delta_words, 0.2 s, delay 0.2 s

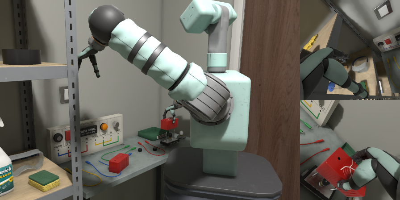R 127 410 1491, 0 100 0, -72 0 69, 50, tips 12 9 104, 18 71 105, 3 71 105. L -246 85 961, 0 100 0, 98 0 -22, 81, tips 13 10 103, 18 -89 104, 3 -90 105. Base. Camera 564, 0 18 98, 100 -2 0

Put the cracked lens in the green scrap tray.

R left 34 down 13 away 77 tipaway 0 close 16t502526495i499485498m501491499 L left 1 away 1 B500500500
